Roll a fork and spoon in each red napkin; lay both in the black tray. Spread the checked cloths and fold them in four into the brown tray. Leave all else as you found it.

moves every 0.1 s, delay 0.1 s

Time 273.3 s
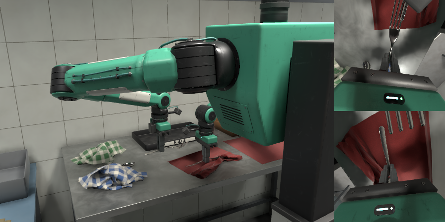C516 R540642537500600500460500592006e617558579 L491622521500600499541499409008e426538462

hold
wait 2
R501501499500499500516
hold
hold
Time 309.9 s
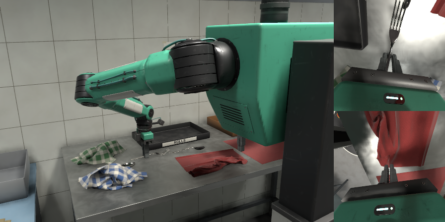C516 R580632542500600500460500592004e660547577 L472644556500600500540500408015e438548480

hold
L500500499500500500497
hold
L500500500500500500497
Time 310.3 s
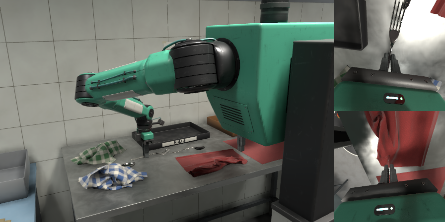C516 R580632542500600500460500592004e660547577 L472644555500600500540500408009e438548480

hold
hold
hold
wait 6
R499501504500501500522 L502492499
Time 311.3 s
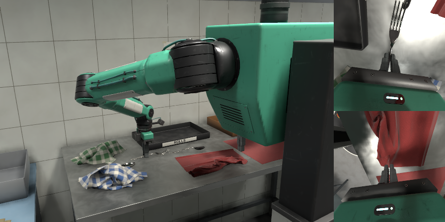C516 R580632542500600500460500592004e660547577 L472644556500600500540500408008e438548480

R498502510e501496501 L505483501
R497503516500502500500e500493502 L515481505501501500500
R496503520500502500500 L527485509501502500500
R495503523500502500500 L537491511500502500500e515496522
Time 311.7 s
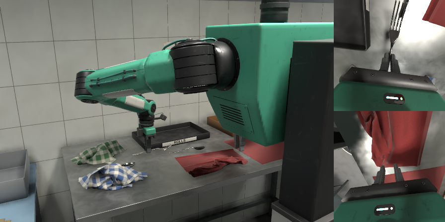C516 R579633547500600500462500592026e660546577 L476638557500600500539500408008e438545481

R496504524500502500500 L540495513500503500500e519498525
R496504523500503500500 L542498513500503500500e521503524
R495504522 L542499513500503500500e523504524
R495503522500502500500 L542498513500503500500e525504525
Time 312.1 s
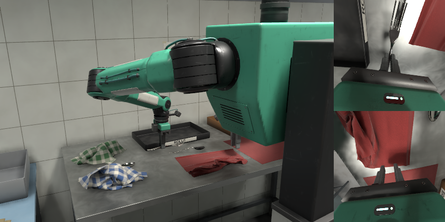C516 R577634557500600500465500594026e660544578 L491636562500600500536500407008e445545490

R495503523500503500500 L542498513500503500500e525503523
R495504523 L541501513500503499500e526504522
R495503522501502501500 L539502512501503499500
R496502517501502501500 L530506509501502500500
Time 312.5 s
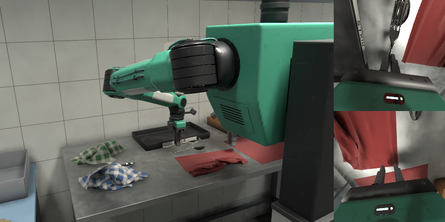C516 R575635568500600499468501595026e659543578 L512636569500600500531500405008e456546500

R497502512 L521509505
R498502505500501500500 L510507502
R500501501 L502503500
R500500499
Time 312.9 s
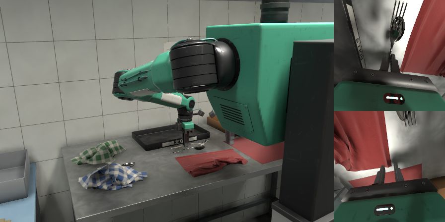C516 R574636573500600500470500595026e658543578 L520638571500600500530500405008e464549505

hold
hold
hold
L501502498
L501504497500501500500
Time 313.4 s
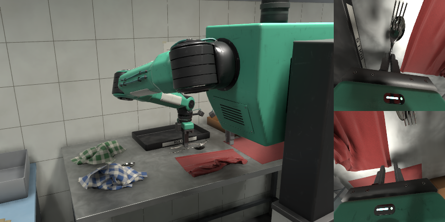C516 R574636573500600500470500595026e659543578 L519639571500600500530500405008e464549505

L501505497
L501506498
L501506498
L501506498
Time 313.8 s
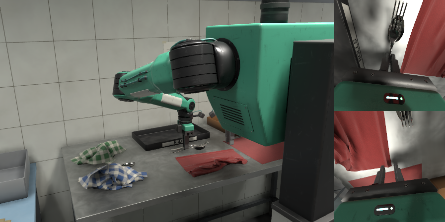C516 R574636573500600500470500595026e659543578 L520641570500600500529500404008e464550505

hold
hold
hold
L499500499500500500518
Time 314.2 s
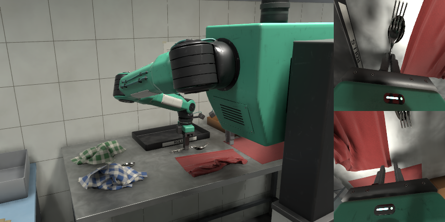C516 R574636573500600500470500595026e659543578 L520642570500600500529500404008e464551504

hold
hold
hold
hold
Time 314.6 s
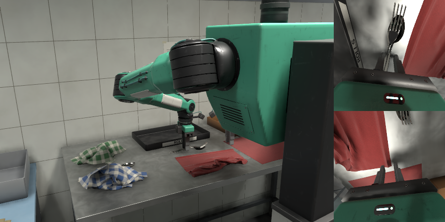C516 R574636573500600500470500595026e659543578 L520642570500600500529500404026e464551504

hold
L500497499
L500490498
L498486493
L495487485500499500500
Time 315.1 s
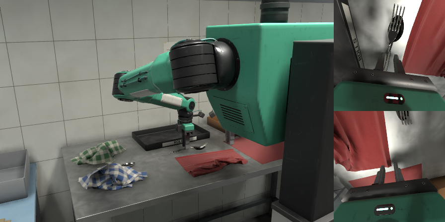C516 R574636573500600500470500595026e659543578 L520639570500600500529500404026e464550504

L491491476e481489489
L488495471
L487499469
L488501469
